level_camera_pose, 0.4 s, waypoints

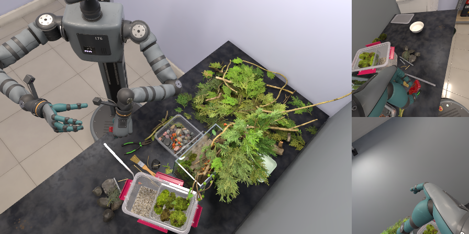R -248 803 429, 100 5 8, 9 -47 -88, 96, tips 15 -12 123, 23 106 124, 6 106 125, -10 40 66, -22 39 60. L -172 1070 504, -22 93 31, -4 -32 94, 11, tips 15 -28 124, 16 -62 126, 6 -45 63, -10 -42 57, -22 -42 52. Camera 2042, 7 88 47, 100 -8 0
R438701357600505508509453412096t500500500i500500500m500500500r500500500l500500500 L457767376478593531496468594011t500500500i500500500m500500500r500500500l500500500

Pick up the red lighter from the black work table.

R432719344598508518519442421096l500501501 L454753364445574538488448584000t501490498i501510497r499499499l501501501
